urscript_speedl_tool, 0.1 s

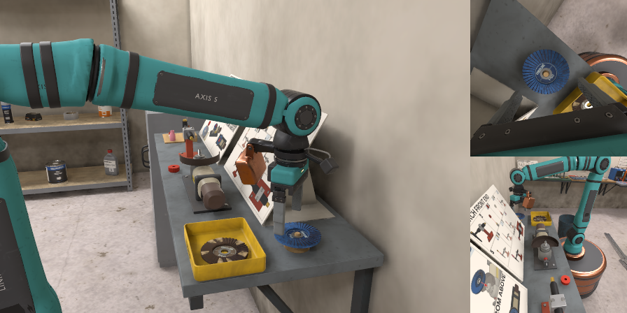R 113 376 732, 0 100 0, -43 0 -90, 110. Camera 445, 0 31 95, 100 0 0

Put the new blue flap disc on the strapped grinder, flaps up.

speedl(in_tool([0.045, -0.009, 0.071, 0.00, 0.00, 0.00]), a=5)
rq_move(0)
